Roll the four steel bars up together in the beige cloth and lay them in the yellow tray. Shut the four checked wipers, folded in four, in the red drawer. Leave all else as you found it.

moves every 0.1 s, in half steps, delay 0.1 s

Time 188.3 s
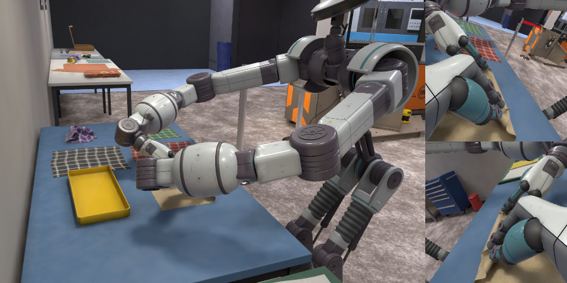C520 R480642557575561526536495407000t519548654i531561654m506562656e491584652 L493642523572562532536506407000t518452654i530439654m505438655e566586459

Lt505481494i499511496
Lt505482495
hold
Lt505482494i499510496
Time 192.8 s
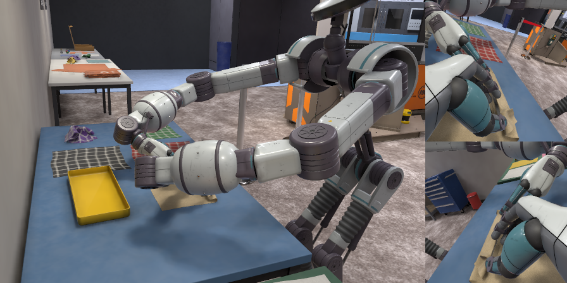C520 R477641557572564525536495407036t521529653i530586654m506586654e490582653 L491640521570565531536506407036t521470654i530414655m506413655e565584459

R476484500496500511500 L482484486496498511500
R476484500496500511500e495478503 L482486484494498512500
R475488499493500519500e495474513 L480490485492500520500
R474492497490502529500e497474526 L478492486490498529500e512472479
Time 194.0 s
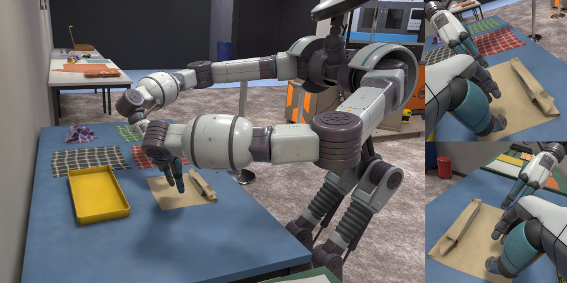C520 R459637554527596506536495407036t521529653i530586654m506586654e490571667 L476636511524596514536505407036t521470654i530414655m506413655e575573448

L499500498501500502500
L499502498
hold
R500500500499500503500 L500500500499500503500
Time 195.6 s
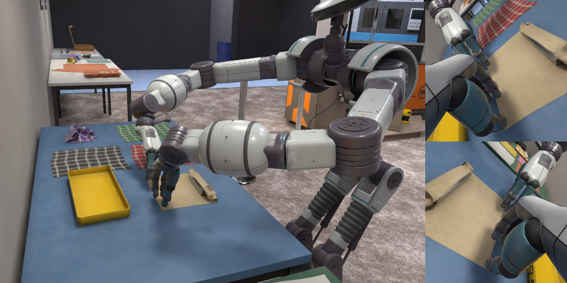C520 R449648551490599490536494407036t521529653i530586654m506586654e493574677 L465647507485599500536505407036t521470654i530414655m506413655e582576444

R500510500 L502510499
hold
L500500500
hold
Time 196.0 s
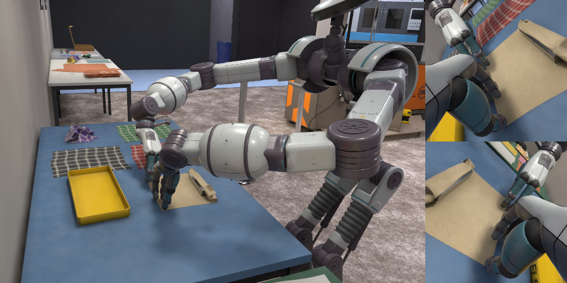C520 R449649551490599490536494407036t521529653i530586654m506586654e493575676 L465648507485599500536505407036t521470654i530414655m506413655e583577444

hold
R505500502 L501502502
R510502502 L504502503
hold
hold
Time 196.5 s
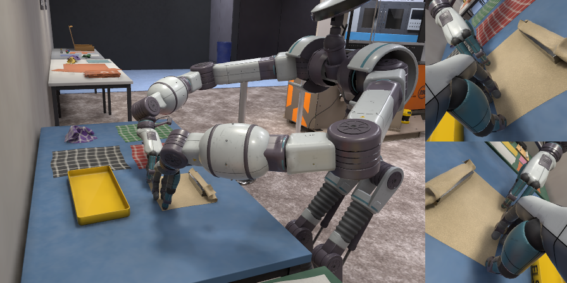C520 R451649551490599490536495407036t521529653i530586654m506586654e493575677 L466648507485599499536505407036t521470654i530414655m506413655e583577444

hold
R500502500 L500502500
L500504500
R500502500
hold
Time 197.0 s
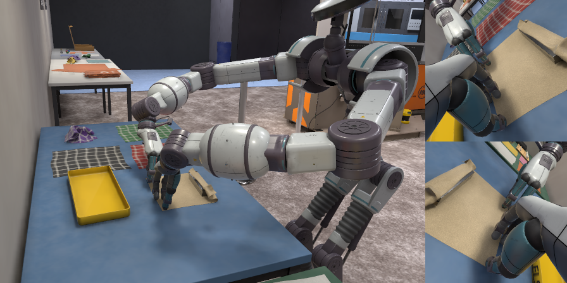C520 R451649551490599490536494407036t521529653i530586654m506586654e493575677 L466648507485599499536505407036t521470653i530414655m506413655e583577444

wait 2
R500502500
hold
R500502500
L498504501502500499500t501500499
hold
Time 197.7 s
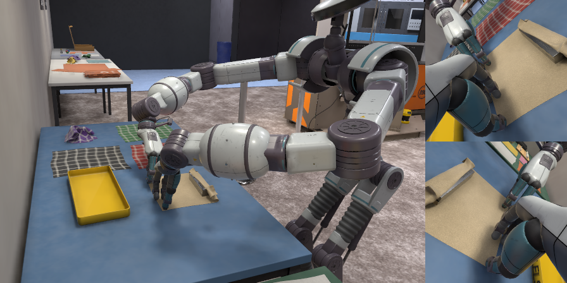C520 R451650551489599490536495407036t521529653i530586654m506586654e493575677 L466648507485599500536505407036t521470653i530414655m506413655e583577444

hold
L500504500t501500500
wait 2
R501502497t500504500i500497500m500497500 L499506503t501498501i500505500m500504500
R500502496t500506500i500495500m500496500 L498506505t500496501i500506500m500506500
R501502493m500496500 L498506505i500507499m500506499
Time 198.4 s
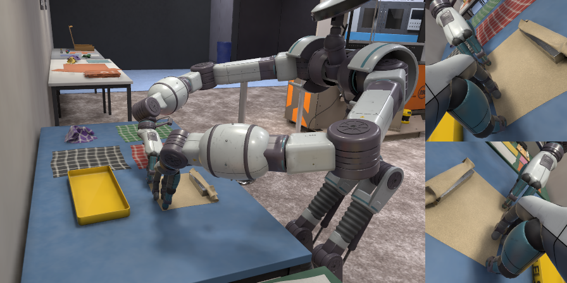C520 R451650551489599490536495407029t521533653i530583655m506583654e493576677 L466648508485599499536505407032t521471654i530419655m506418655e582577444

R501502493t500505500i500495500m500496500 L498506505t500494500i500507500m500506500
R501502493t500504500i500495500m500496500e497492495 L496506506t501493500i500506500m500506500
R500502496t501505500i500495500m500496500e498494496 L497506508t501493499i500505500m500505500
R500502496t501505500i500495500m500495500 L497506508t501493500i500506500m500506500
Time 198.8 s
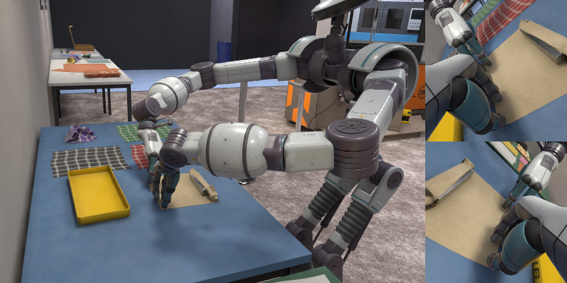C520 R451650549490599490536495407018t521538653i530577655m506578654e493575676 L465648509485599499536505407019t520465653i530426655m506425655e582577445

R502502495t500505500i500495500m500496500 L499506507t501494500i500506500m500506500
R501502493t500505500i500495500m500495500 L497506508t501494500i500506500m500505500
R501502493t500505500i500495500m500495500 L496506506t501493500i500506500m500506500
R500502496t500505500i500495500m500495500 L496506506t501493500i500506500m500506500
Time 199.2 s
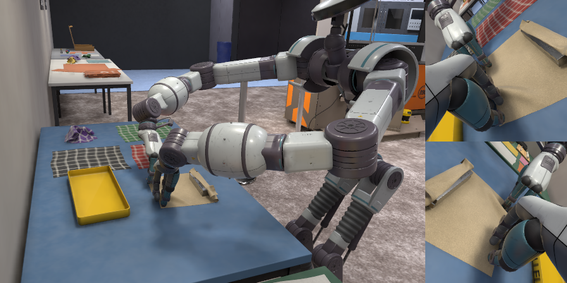C520 R452650548489599490536495407007t521544654i530571655m506572654e493575675 L465648510485599499536505407006t521459654i530433655m506432655e581577445

R500502496t500505500i500495500m500495500 L497506508t501493499i500507499m500506499
R500502496t500505500i500494500m500495500 L497506508t501492499m500506499
R502502495t500506500i500494500m500495500 L496506506t501493499m500505500
Rt501506499i500494499m500495500
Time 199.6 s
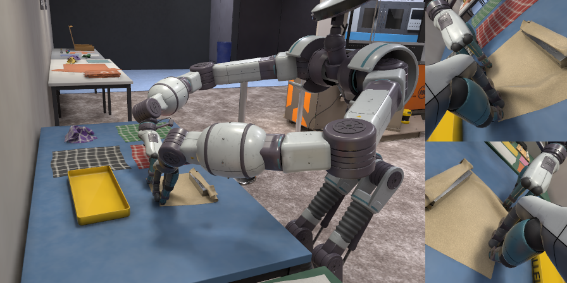C520 R452650547490599490536495407000t521549654i530565655m506567654e493575675 L464649511485599500536505407000t521453654i530438655m506438654e580577446

Rt501507500i500495499m500495500 Lt501494500
Rt501509497i499493498m500498499 Lt501494500
Rt503520492i499486494m501495497 Lt501493499
R497502499t504531486i498477490m501491495 Lt501491497i499505498m500502499
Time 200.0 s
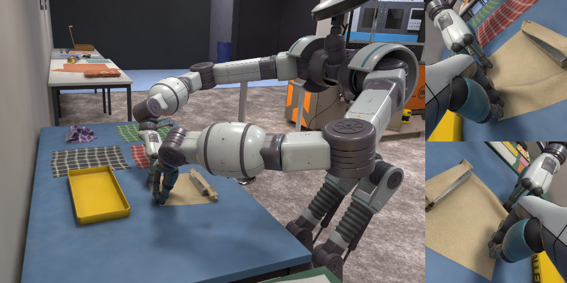C520 R453650547490599490536495407000t520552653i530564655m506563654e493575674 L464648511485599500536505407000t521451654i530437655m506439655e580577446

Rt501501499i500500499m500501500 Lt502479492i499514494m501506496
Rt501502499i499500499 Lt504469487i498521491m501510495
Rt501500499i499501499m500502501 L499504503t505467485i498522490m501510494
Rt501504498i500497499m500499500
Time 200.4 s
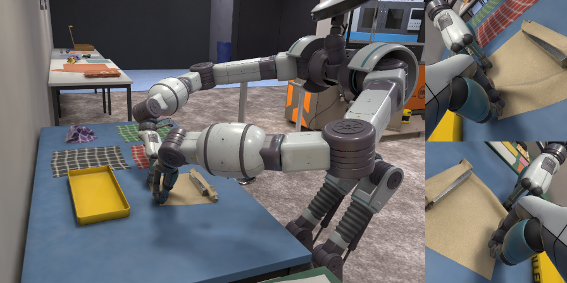C520 R452650547490599490536495407000t520552653i530566655m506564654e493575674 L464649511485599500536505407000t520448653i531438655m506441654e580578446

Rt501502499i500498499m500499500
R500498500 L500502500
R502492499 L502496499
R503486501 L503488501
R504484503 L504482503
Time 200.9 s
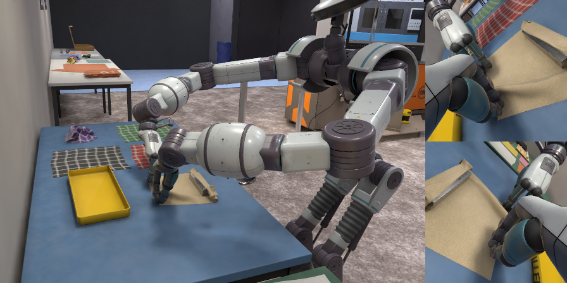C520 R453649547490599490536494407000t520551652i530565655m506563654e493574675 L464648511485599500536505407000t520448653i530438655m506441654e581577445

R505482502 L506480504e502484495
R511474504501500502500 L511474504499500503500e508478489
R516466506499500503500 L516466506
R519462507497500504500 L520462506499500503500t502501500i500499500m500496501
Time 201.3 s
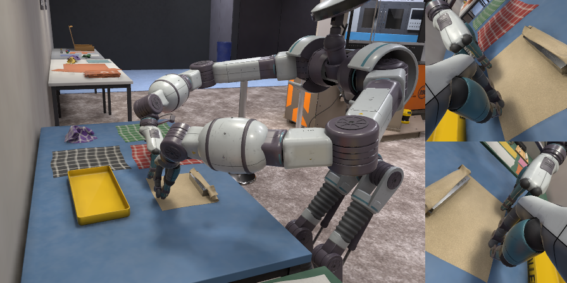C520 R454644548489599490536495407000t520551652i530565655m506563654e493571678 L466643512484599500536505407000t520448653i530438655m506441654e583573443

R523462507499500503500e504476522 L523462507497500504500i500498500m500495501
R527462509500500504500e504470527 L527462509
R532462511e507474530 L532462511499500503500t501496499i500501499m500498500
R536464516499500503500e509476533 L537464513499500503500t501494498i500503498m500501499
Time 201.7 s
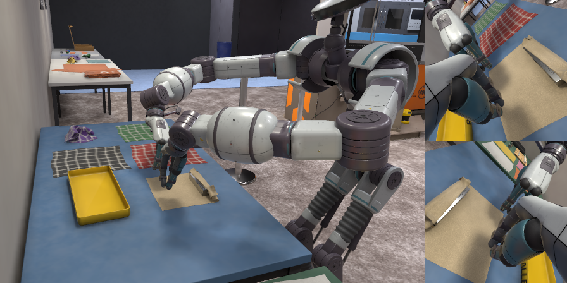C520 R459635550485598489536495407000t520551652i530565655m506563654e494566683 L471635514482598498536505407000t520450653i530435655m506437655e587569440

R537460513 L535460514500500504500t501497499i500501499m500500499
R540466514499500503500 L537464513i500502500
R534464511 L535466512499500503500t501497500i500503500e523476487
R520480508 L521480508t501497499m500501500
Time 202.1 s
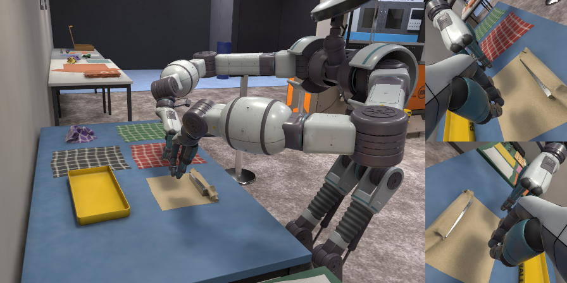C520 R467627553483598488536495407000t520551652i530565655m506563654e496561690 L479626517479598497536505407000t520448653i530435655m506436654e593565436

L505494502t501498499i500502499
Lt501499499i500501499m500501500
Lt501498499
Lt501497499i499502499
